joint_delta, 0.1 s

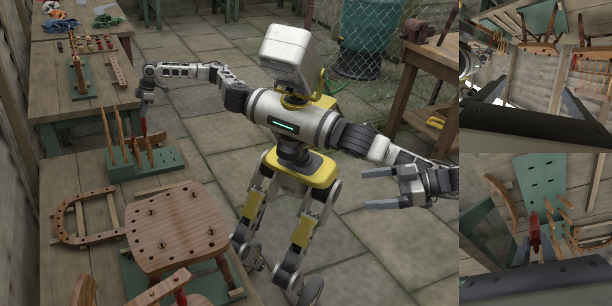R joints 100 134 -93 87 87 -80 -16, 90 -703 252, 23 -13 -96, 52 85 0, 21. L joints 130 123 -95 122 147 -84 -48, 254 328 474, 38 -86 -34, 91 41 0, 110. Torso joints 317. Base. Camera 1049 451 1089, -67 -47 -58, -59 81 3

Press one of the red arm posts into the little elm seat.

R453494607537521421542479 L500500500500500500499500
